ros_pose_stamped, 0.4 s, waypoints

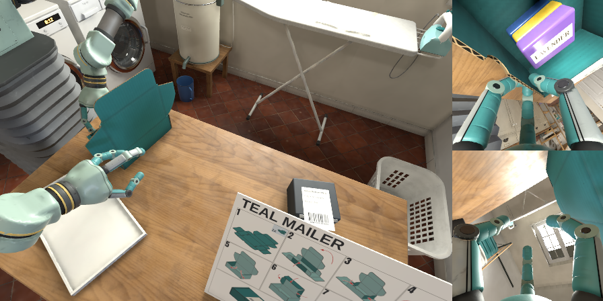R 661 -146 988, 18 89 -41, -47 45 76, 64, tips 0 -39 146, 35 20 146, -35 20 147. L 421 -38 872, 7 -51 -86, 94 -25 22, 0, tips 0 10 146, 5 -4 145, -5 -3 146. Base. Camera 962 -356 1466, -17 56 -81, 93 35 5
right_pose: {position: {x: 0.6608, y: -0.1459, z: 0.9877}, orientation: {x: -0.159, y: 0.825, z: 0.501, w: 0.207}}
right_gripper: {position: 0.0638}
right_thumb: {thumb_x: 0.0000, thumb_y: -0.0395, thumb_z: 0.1463}
right_index: {index_x: 0.0349, index_y: 0.0203, index_z: 0.1461}
right_middle: {middle_x: -0.0347, middle_y: 0.0197, middle_z: 0.1469}
left_pose: {position: {x: 0.4205, y: -0.0376, z: 0.8724}, orientation: {x: 0.780, y: 0.568, z: -0.126, w: 0.232}}
left_gripper: {position: 0.0000}
left_thumb: {thumb_x: 0.0000, thumb_y: 0.0105, thumb_z: 0.1463}
left_index: {index_x: 0.0047, index_y: -0.0043, index_z: 0.1454}
left_middle: {middle_x: -0.0053, middle_y: -0.0030, middle_z: 0.1464}
base: {forward: 0.0000, left: 0.0000, turn_left: 0.000}

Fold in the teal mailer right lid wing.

right_pose: {position: {x: 0.6605, y: -0.1457, z: 0.9880}, orientation: {x: -0.159, y: 0.825, z: 0.501, w: 0.207}}
right_gripper: {position: 0.0636}
right_index: {index_x: 0.0353, index_y: 0.0203, index_z: 0.1462}
right_middle: {middle_x: -0.0348, middle_y: 0.0196, middle_z: 0.1468}
left_pose: {position: {x: 0.4348, y: -0.0456, z: 0.8735}, orientation: {x: 0.754, y: 0.601, z: -0.112, w: 0.240}}
left_gripper: {position: 0.0314}
left_thumb: {thumb_x: 0.0000, thumb_y: -0.0147, thumb_z: 0.1287}
left_index: {index_x: -0.0233, index_y: 0.0137, index_z: 0.1194}
left_middle: {middle_x: 0.0254, middle_y: 0.0149, middle_z: 0.1177}
